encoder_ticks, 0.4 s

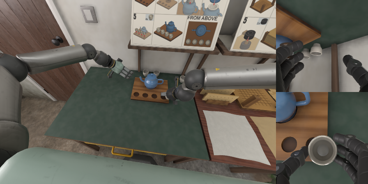R joints 103 37 -117 124 -61 -36 -103, 551 -143 857, 57 5 -82, 9 -100 1, 47, tips 0 -32 145, 23 29 146, 0 33 147, -23 28 146. L joints 91 47 -102 88 -37 5 -4, 706 167 889, 45 -49 -74, 74 67 0, 73, tips 0 49 145, 23 -42 147, 0 -42 147, -23 -42 147. Torso joints 664. Base. Camera 131 10 1384, 62 8 -78, 13 -99 0
3220,2466,716,3457,1355,1634,871,47,0,-32,145,23,29,146,0,33,147,-23,28,146,3085,2588,884,3054,1631,2104,1998,73,0,49,145,23,-42,147,0,-42,147,-23,-42,147,664,0,0,2048

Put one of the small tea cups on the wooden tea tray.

3214,2346,734,3409,1310,1650,970,31,0,-30,145,23,29,146,0,28,146,-23,28,146,3086,2588,884,3055,1631,2104,1999,68,0,43,145,23,-41,147,0,-42,147,-23,-42,147,663,0,0,2048
